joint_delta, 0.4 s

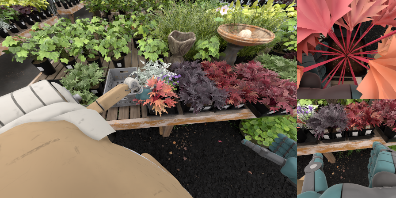R joints 5 41 90 90 -52 38, 581 -321 829, 62 61 -48, 65 -75 -11, 156, tips 0 -96 181, 43 93 184, 14 93 184, -14 93 184, -43 93 184. L joints -1 37 102 -123 69 -128, 485 331 738, 41 -38 -83, -68 -73 0, 113, tips 0 71 181, 43 -67 184, 14 -67 184, -14 -67 184, -43 -67 184. Torso joints 486. Camera 85 49 1378, 48 41 -78, 64 -77 0

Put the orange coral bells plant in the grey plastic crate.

L519633606587525636485t500481501i500508501m500509500r500509500l500508501
